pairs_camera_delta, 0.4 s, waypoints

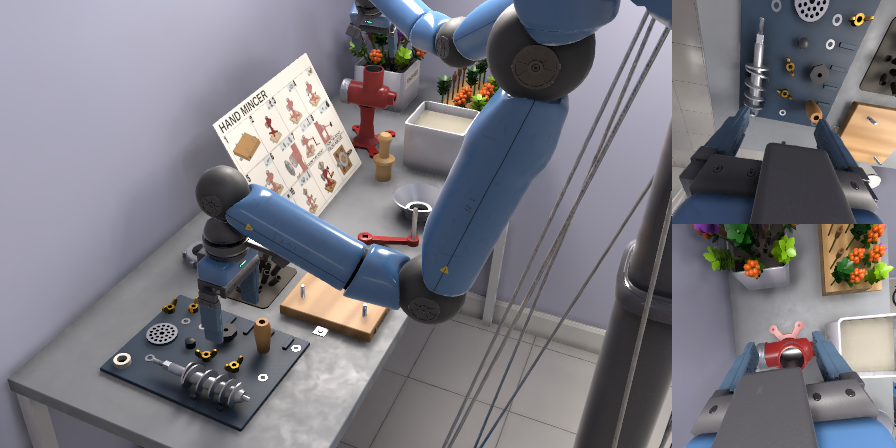R 97 -431 1827, 13 52 84, 94 20 -27, 78. L -162 141 1172, -1 83 55, 43 -49 75, 94. Base. Camera 901, 1 -83 -55

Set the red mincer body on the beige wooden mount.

R: position x=+0 y=+17 z=-4 rotation rx=+0.1 ry=+0.6 rz=-0.2 | L: position x=+0 y=+0 z=+0
